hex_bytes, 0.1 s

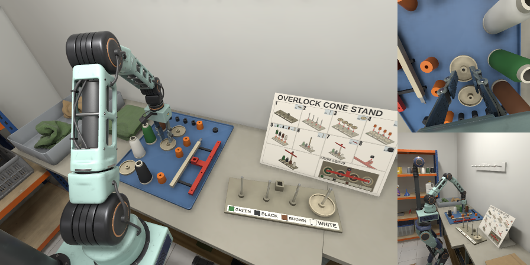R -233 699 729, 0 100 1, -91 0 40, 34. Base. Camera 757, -8 68 73, 99 11 0

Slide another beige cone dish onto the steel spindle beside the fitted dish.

801801861800800800C16800800800
